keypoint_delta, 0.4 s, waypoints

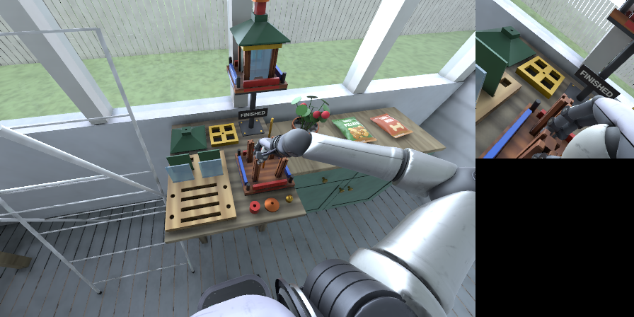R 72 480 388, -25 97 -5, -19 0 98, 15, tips 13 25 104, 20 53 105, 5 53 105, -9 36 47. Base. Head -15 51. Camera 1440, 0 78 63, 100 0 0

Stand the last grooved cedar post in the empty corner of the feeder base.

R499507498498501518505501492t503522491i498488496m499489496r500499500 B500500500
